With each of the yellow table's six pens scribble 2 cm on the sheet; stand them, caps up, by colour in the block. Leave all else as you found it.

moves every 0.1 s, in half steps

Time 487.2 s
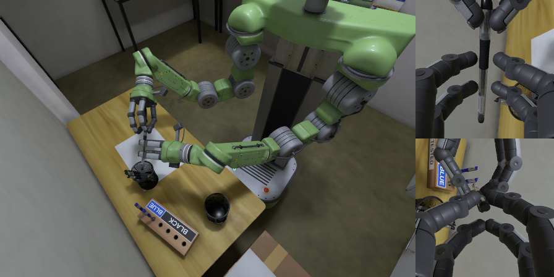C555 R438633353501541409477411460004t519489646i518509646m482506647r482494647e490663424 L441641340408524531537577552018t519517646i518483646m482484646r482517646e562657352

Ri500497499
Lt500501500
hold
hold
hold
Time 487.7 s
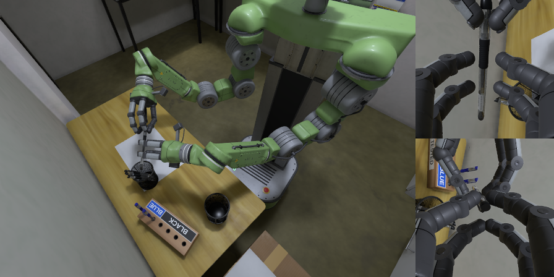C555 R438633353501541409477411460004t519489646i518509646m482506647r482494647e490663424 L441641340408524531537577552021t519518646i518482647m482482646r482518646e562657352

hold
hold
hold
hold
hold
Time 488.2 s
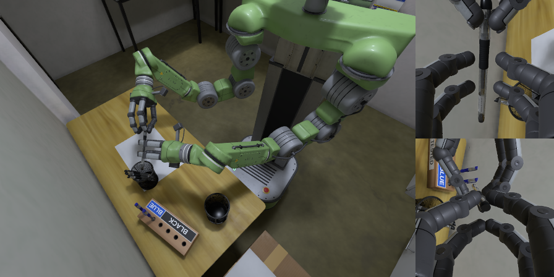C555 R438633353501541409477411460004t519489646i518509646m482506647r482494647e490663424 L441641340408524531537577552021t519518646i518482647m482482646r482518646e562657352

L503496500497500500500
L504496498
L504496498497502500500
L504498498497502500500t500498500i500503500m500502500r500498500
Lt500495500i500505500m500505500r500495500
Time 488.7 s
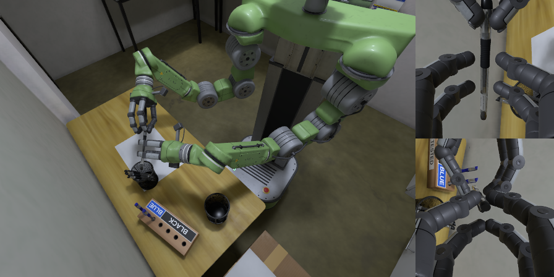C555 R438633353501541409477411460004t519489646i518509646m482506647r482494647e490663424 L441641339408524531537578551021t519518646i518482647m482482646r482518646e562657352

L501498501i500505500
Lt500495500i500505500m500505500r500495500
Lt500495500i500505500m500505500r500495500
Lt500495500i500505500m500505500r500495500
Lt500501500i500501500m500505500r500495500
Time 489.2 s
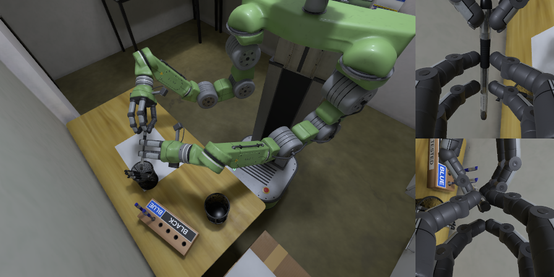C555 R438633353501541409477411460004t519489646i518509646m482506647r482494647e490663424 L441641339408524531537578550008t519512647i518488647m482488647r482512647e562657352

Lt500497499i500505498m500504499r500496499
Lt500491496i500513494m500511495r500489495
Lt500485493i500520490m500518490r500481490
Lt500485493i500522489m500521489r500479489
Lm500520490
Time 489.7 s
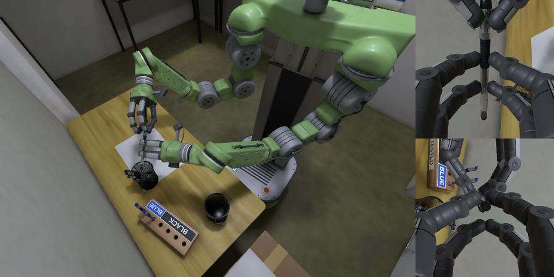C555 R438633353501541409477411460004t519489646i518509646m482506647r482494647e490663424 L441641339408524531537578550005t519510646i518489646m482490646r482510646e562657352

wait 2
R504498501t500501500i500498500m500497499r500503499
R503498503t500499500i500499500m500499500r500501500
Ri500501500m500501500r500499500
Rt500498500i500502500m500502500r500498500
R504498501501504496500t500498500i500503500m500502500r500498500
R503498503504508493500t500497500i500503500m500503500r500497500
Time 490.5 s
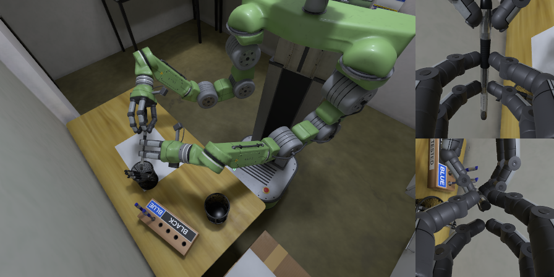C555 R438633353500541409475412460008t519487646i518511647m482508647r482492647e490662424 L441641339408524531537578550005t519510646i518489646m482490646r482510646e562657352

R503500503506514487500t500493500i500507500m500510500r500489500
R501502501507520480500t500495500
R501502501507522477500t500497500
R503502503510522477500
R503502503510524477500
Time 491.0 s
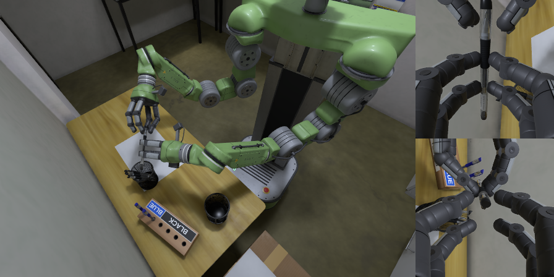C555 R438634354493548413453421460021t519481646i518518647m482518647r482482647e492660424 L441641339408524531537578550005t519510646i518489646m482490646r482510646e562657352

R503502503510524477500
R506500503510522477500
R506498503509520478500
R506498503506516484500
R506498503504512490500
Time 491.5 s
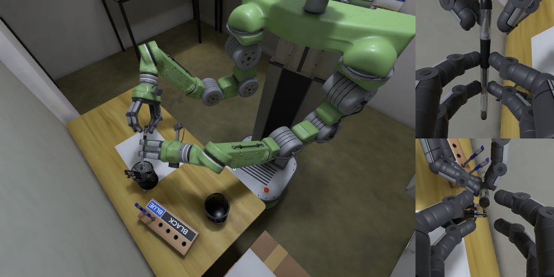C555 R438635354487557419432435465021t519481646i518518647m482518647r482481647e494656422 L441641339408524531537578550005t519510646i518489646m482490646r482510646e562657352

R504498501503506494500
R503498500
hold
hold
R503498500500498503500
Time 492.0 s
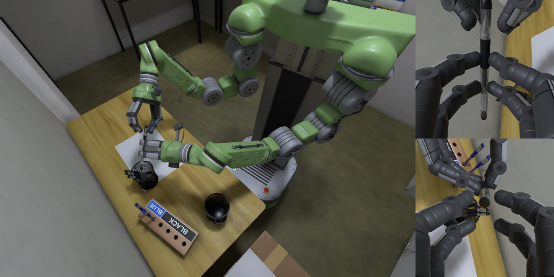C555 R438635354486559420428438467021t519481646i518518647m482518647r482481647e495656422 L441641339408524531537578550005t519510646i518489646m482490646r482510646e562657352

R503498500500496506500t500502500i500497500m500496499r500504499
R503496500t500504500i500495500m500494499r500506499
Rt500504500m500494500
R503496503t500504500i500495500m500495500r500505500
Rt500504500i500495500m500496500r500504500
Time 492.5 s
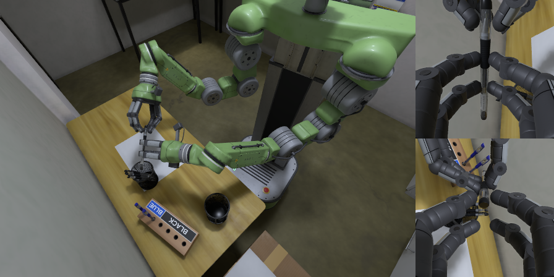C555 R438635354486559420430437466012t519486646i518513647m482513647r482487646e495656422 L441641339408524531537578550005t519510646i518489646m482490646r482510646e562657352

Rt500504500i500495500m500495500r500504500
Rt500504500i500498500m500495500r500505500
Rt500499500i500500499m500495500r500505500 L503498500
Ri500500499m500495500r500505500
Rt500504498i500493497m500495498r500504498
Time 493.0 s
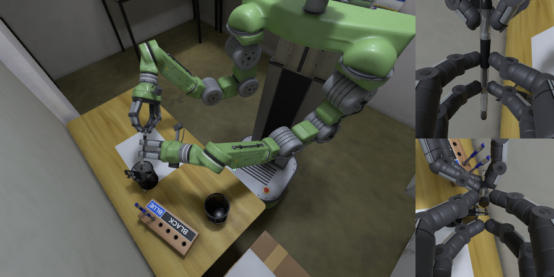C555 R438635355486559420430437466009t519487647i518512647m482507647r482492647e495656422 L441641339408524531537578550005t519510646i518489646m482490646r482510646e562657352

Rt500514494i500480491m500484491r500516491
Rt500521490i500470484m500473483r500526484
Rt500523488i500468481m500471480r500529481
Rm500472481r500528482
Rm500472482
hold
L503502497
L501504493
L501506487
L502510486
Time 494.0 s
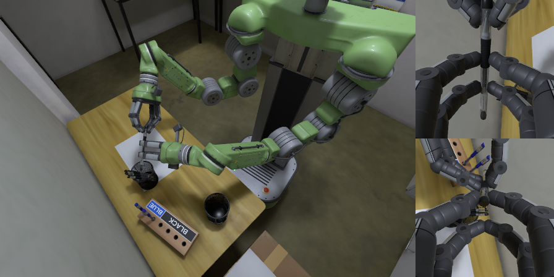C555 R438635354486559420430437466004t519490646i518510646m482504645r482494645e495656422 L441641338408524531537578550005t519510646i518490646m482490646r482510646e562657351

L501512484
L499506489
hold
hold
hold
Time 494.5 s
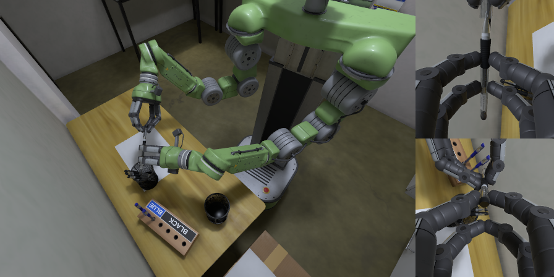C555 R438635355486559420430437466004t519490646i518510646m482504645r482494645e495656422 L440644336408524531537578550005t519510646i518490646m482490646r482510646e561657350

Rt500519490i500471484m500475485r500525485 L502504491
Rt500518491i500473485m500477486r500523486 L501510484
Rt500517492i500474487m500478488r500522488 L500514479
Rt500516492i500475487m500479488r500521488 L499514480499500501500
Rt500515493i500476488m500480489r500520489 L507514501493500502500
